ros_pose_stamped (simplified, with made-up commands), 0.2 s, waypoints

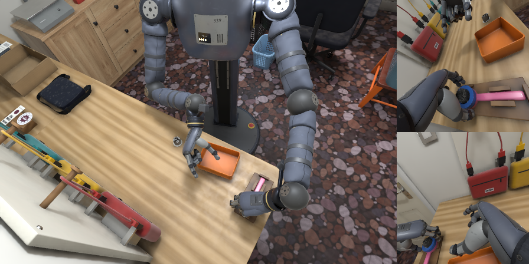R 570 60 140, 50 65 -58, 79 -61 0, 57, tips 15 -2 124, 15 96 126, 6 44 74, -10 40 66, -22 39 60. L 649 223 39, 1 -1 -100, -11 99 -1, 67, tips 15 -6 124, 24 -88 126, 6 -88 125, -10 -40 66, -21 -39 59. Base. Camera 866 192 871, -49 -22 -84, -23 97 -12
right_pose: {position: {x: 0.5702, y: 0.0605, z: 0.1395}, orientation: {x: -0.796, y: -0.394, z: -0.413, w: 0.204}}
right_gripper: {position: 0.0570}
right_thumb: {thumb_x: 0.0153, thumb_y: -0.0023, thumb_z: 0.1242}
right_index: {index_x: 0.0154, index_y: 0.0959, index_z: 0.1258}
right_middle: {middle_x: 0.0062, middle_y: 0.0436, middle_z: 0.0744}
right_ring: {ring_x: -0.0100, ring_y: 0.0402, ring_z: 0.0661}
right_little: {little_x: -0.0215, little_y: 0.0391, little_z: 0.0595}
left_pose: {position: {x: 0.6485, y: 0.2231, z: 0.0394}, orientation: {x: -0.055, y: 0.998, z: -0.003, w: 0.002}}
left_gripper: {position: 0.0670}
left_thumb: {thumb_x: 0.0152, thumb_y: -0.0058, thumb_z: 0.1244}
left_index: {index_x: 0.0238, index_y: -0.0876, index_z: 0.1259}
left_middle: {middle_x: 0.0063, middle_y: -0.0879, middle_z: 0.1253}
left_ring: {ring_x: -0.0098, ring_y: -0.0401, ring_z: 0.0660}
left_little: {little_x: -0.0214, little_y: -0.0386, little_z: 0.0593}
base: {forward: 0.0000, left: 0.0000, turn_left: 0.000}

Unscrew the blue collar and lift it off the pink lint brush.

right_pose: {position: {x: 0.5699, y: 0.0605, z: 0.1397}, orientation: {x: -0.796, y: -0.394, z: -0.413, w: 0.204}}
right_gripper: {position: 0.0573}
right_thumb: {thumb_x: 0.0152, thumb_y: -0.0026, thumb_z: 0.1249}
right_index: {index_x: 0.0154, index_y: 0.0961, index_z: 0.1258}
right_middle: {middle_x: 0.0062, middle_y: 0.0435, middle_z: 0.0740}
right_ring: {ring_x: -0.0100, ring_y: 0.0402, ring_z: 0.0662}
right_little: {little_x: -0.0214, little_y: 0.0391, little_z: 0.0598}
left_pose: {position: {x: 0.6480, y: 0.2235, z: 0.0398}, orientation: {x: -0.020, y: 1.000, z: -0.002, w: 0.002}}
left_gripper: {position: 0.0665}
left_thumb: {thumb_x: 0.0151, thumb_y: -0.0053, thumb_z: 0.1244}
left_index: {index_x: 0.0238, index_y: -0.0880, index_z: 0.1257}
left_middle: {middle_x: 0.0058, middle_y: -0.0882, middle_z: 0.1252}
left_ring: {ring_x: -0.0099, ring_y: -0.0402, ring_z: 0.0659}
left_little: {little_x: -0.0212, little_y: -0.0386, little_z: 0.0593}
base: {forward: -0.0001, left: 0.0000, turn_left: 0.000}
